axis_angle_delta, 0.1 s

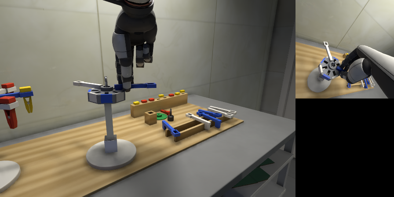R 556 301 226, 7 2 -100, 98 -17 7, 6, tips 21 52 176, 33 78 178, 9 80 177, -15 61 79, -31 59 72. Base. Camera 64 407 329, 91 -31 -29, -33 -94 -2

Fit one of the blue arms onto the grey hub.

position: -0.1 0.0 0.0; rotation: -0.58 0.81 0.03 0.7; gripper: 0.0; thumb: 0.2 0.9 -0.3; index: 0.0 -0.4 -0.1; middle: 0.0 -0.3 -0.1; ring: 0.0 0.0 0.0; little: 0.1 0.0 0.0
base: 0.0 0.0 0.0
